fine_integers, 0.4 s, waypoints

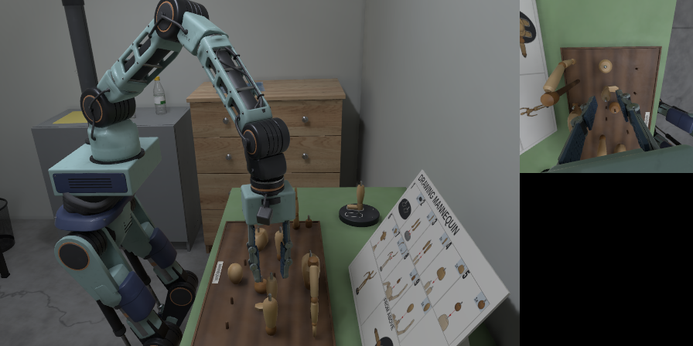R 478 -365 115, 0 0 -100, -97 -26 0, 44. Base. Camera 531 -1087 630, -8 92 -38, 100 7 -4
47802,-36504,11505,-24912,19133,-10,4446,0,0,0

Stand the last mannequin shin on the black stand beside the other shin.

47918,-36249,7323,-25049,18950,6,4445,-3,-5,0
